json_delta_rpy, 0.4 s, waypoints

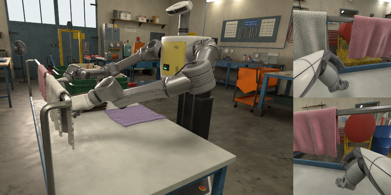R 775 -232 919, 17 60 -78, 99 -10 13, 40, tips 14 23 134, 25 78 135, 7 79 136, -11 79 131. L 772 106 930, 17 -61 -78, -99 -10 -14, 40, tips 14 -23 134, 25 -79 136, 7 -79 135, -12 -79 131. Base. Camera 919 934 1236, -53 -81 -26, -84 54 4

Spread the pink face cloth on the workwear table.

{"right": {"position": {"x": 34.9, "y": 4.6, "z": 4.1}, "rotation": {"roll": -0.1, "pitch": -0.1, "yaw": -0.2}, "thumb": {"thumb_x": -0.3, "thumb_y": -0.3, "thumb_z": -0.3}}, "left": {"position": {"x": 33.1, "y": -6.0, "z": 3.5}, "rotation": {"roll": 0.0, "pitch": 0.1, "yaw": 0.5}, "thumb": {"thumb_x": -0.2, "thumb_y": 0.1, "thumb_z": 0.0}}}
